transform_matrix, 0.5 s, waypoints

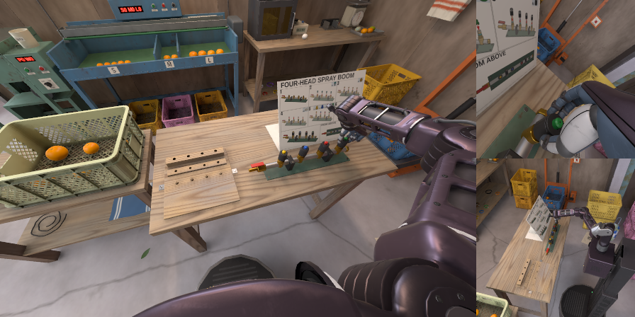R 508 -514 102, 1 0 -100, 11 -99 0, 25, tips 12 20 104, 21 57 105, 5 59 105, -8 33 50, -18 33 45. Base. Head -9 52. Camera 126 -15 569, 61 -10 -79, -16 -99 0
matrix: 0.993 0.115 0.005 0.508 0.115 -0.993 0.005 -0.514 0.006 -0.004 -1.000 0.102; gripper: 0.025; thumb: 0.012 0.020 0.104; index: 0.021 0.057 0.105; middle: 0.005 0.059 0.105; ring: -0.008 0.033 0.050; little: -0.018 0.033 0.045
base: 0.000 0.000 0.000
head: -0.160 0.909

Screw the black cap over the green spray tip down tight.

matrix: 0.498 0.867 0.003 0.506 0.867 -0.498 0.007 -0.515 0.008 -0.001 -1.000 0.102; gripper: 0.033; thumb: 0.012 0.017 0.104; index: 0.021 0.062 0.105; middle: 0.005 0.063 0.105; ring: -0.008 0.033 0.052; little: -0.018 0.033 0.048
